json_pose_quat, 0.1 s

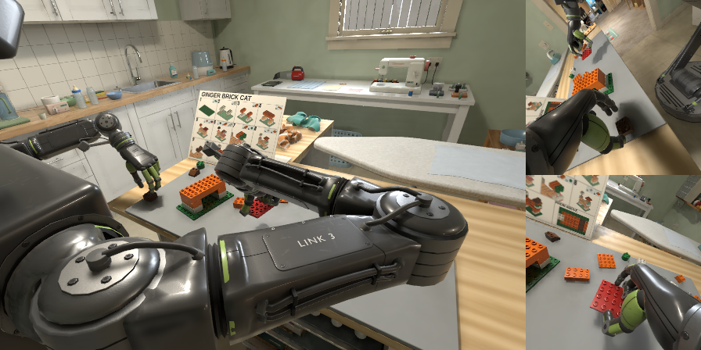R 433 -101 84, 3 24 -97, 98 -20 -1, 35, tips 15 13 112, 15 81 115, 6 45 63, -11 43 56, -22 42 51. L 387 299 60, 1 -3 -100, -6 100 -3, 46, tips 15 -16 124, 24 -77 125, 6 -77 125, -10 -40 66, -21 -39 59. Base. Camera 0 -407 490, 72 47 -51, 52 -86 -6
{"right": {"position": [0.433, -0.101, 0.084], "rotation": [0.083, -0.768, -0.629, -0.091], "gripper": 0.035, "thumb": [0.015, 0.013, 0.112], "index": [0.015, 0.081, 0.115], "middle": [0.006, 0.045, 0.063], "ring": [-0.011, 0.043, 0.056], "little": [-0.022, 0.042, 0.051]}, "left": {"position": [0.387, 0.299, 0.060], "rotation": [0.004, -0.028, 1.000, -0.013], "gripper": 0.046, "thumb": [0.015, -0.016, 0.124], "index": [0.024, -0.077, 0.125], "middle": [0.006, -0.077, 0.125], "ring": [-0.010, -0.040, 0.066], "little": [-0.021, -0.039, 0.059]}, "base": [0.000, 0.000, 0.000]}

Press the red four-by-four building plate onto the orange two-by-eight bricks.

{"right": {"position": [0.429, -0.048, 0.090], "rotation": [0.084, -0.767, -0.629, -0.092], "gripper": 0.020, "thumb": [0.015, 0.019, 0.111], "index": [0.016, 0.074, 0.113]}, "left": {"rotation": [0.004, -0.029, 0.999, -0.014], "ring": [-0.010, -0.040, 0.065], "little": [-0.021, -0.040, 0.058]}}
